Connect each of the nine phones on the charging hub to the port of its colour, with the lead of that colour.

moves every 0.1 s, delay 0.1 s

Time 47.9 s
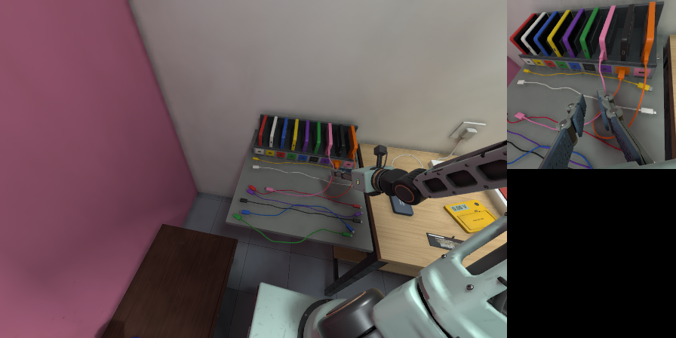C550 R576644369474566570595502533023e590521278

R458503501502481502500
R458503501502482502500
R457503501502482501500
R459503501502482501500
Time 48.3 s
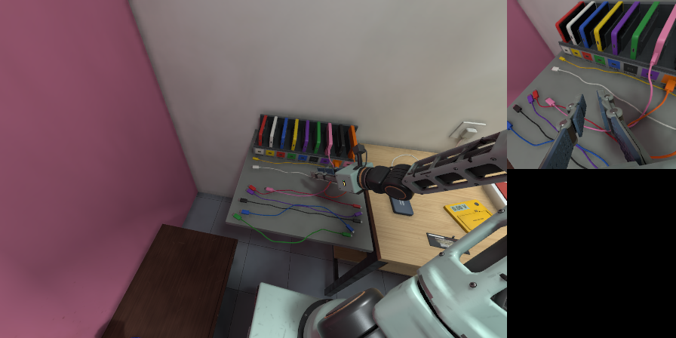C550 R560645370456564563584503554023e592524281

R458503501502481502500
R458503501502482502500
R458503501502482501500
R459504501502482501500
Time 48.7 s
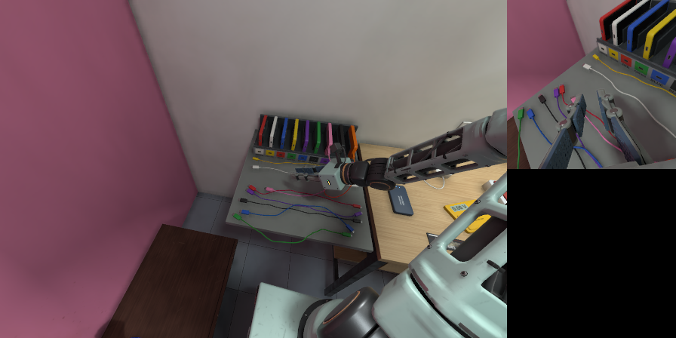C550 R539647370437561549563502578023e591529292

R461512501502482502500
R467521501502482501500
R479528501502484501500
R489530501502486501500
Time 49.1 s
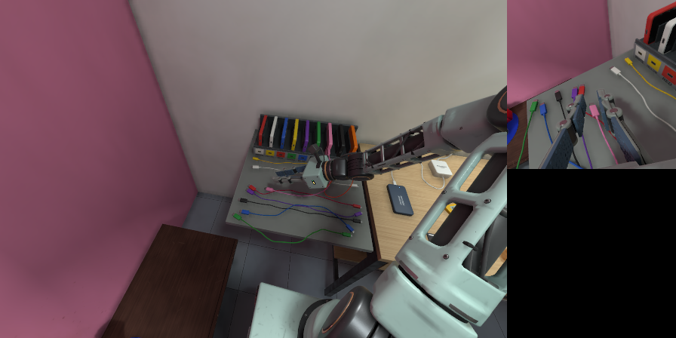C550 R526653370426559533542501591023e590535302

R497527501501490501500e506528520
R500522500501494500500
R500512500500497500500
hold
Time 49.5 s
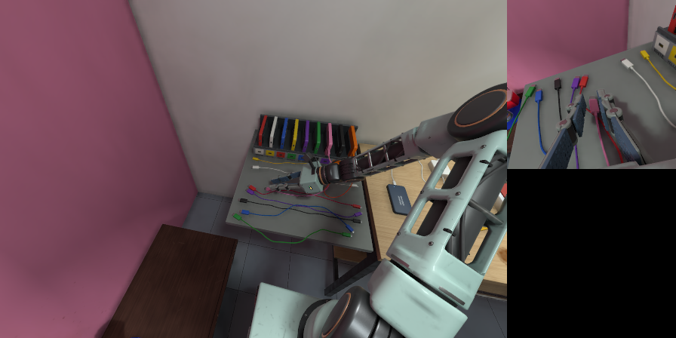C550 R524664370422557524529500596023e592548311

hold
hold
R495503502
R489506503
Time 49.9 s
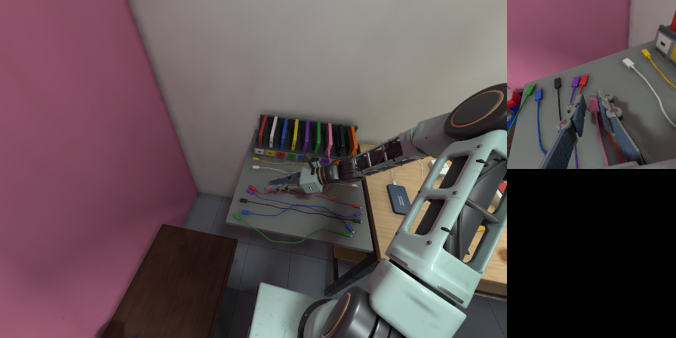C550 R523665371422557523529500596023e591549313

R487507503
R488506503
R489508502501499500500
R492510501
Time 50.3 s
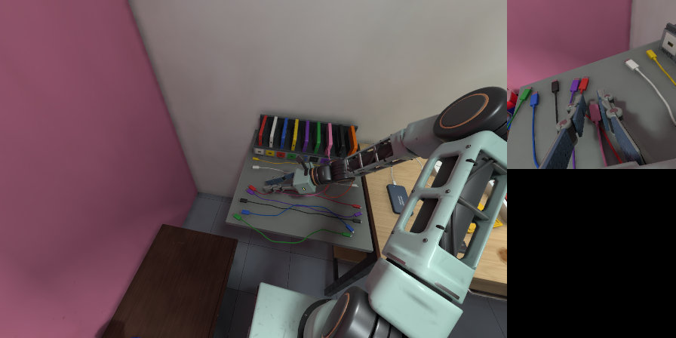C550 R519668372421557523528500596023e591551315

R500508500
R507506499
R512504498
R514501497
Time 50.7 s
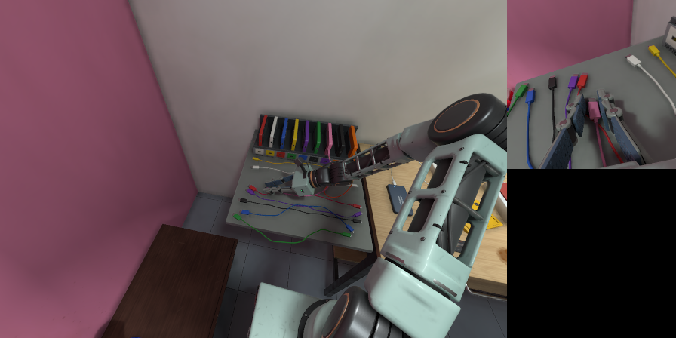C550 R520671372421557523528500596023e592555316

R515502497
R513504498
R508504499e503502498
R505503499e502501498
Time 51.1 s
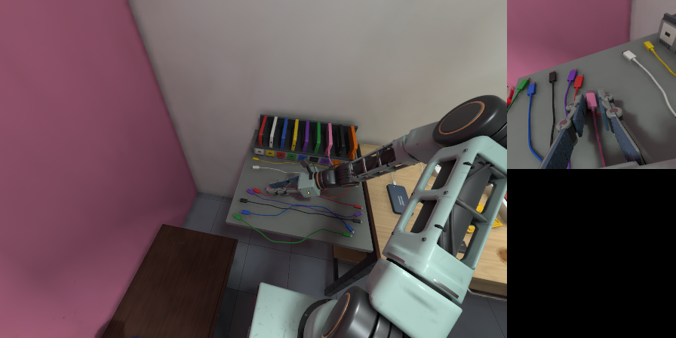C550 R524671371421556523528500596023e593555315

Re501500499
hold
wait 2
R502503500500500498477
hold
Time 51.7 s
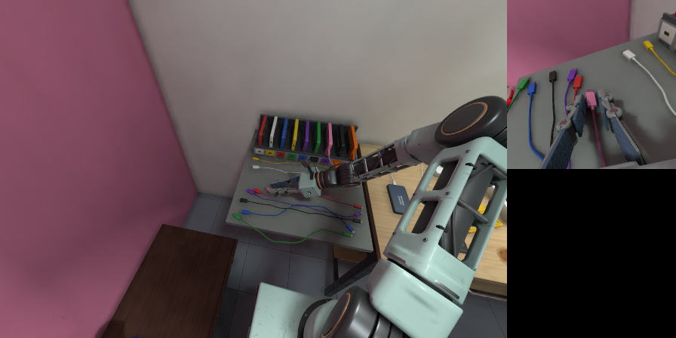C550 R524671371421556523528500596023e594555315

hold
R503503501
hold
hold
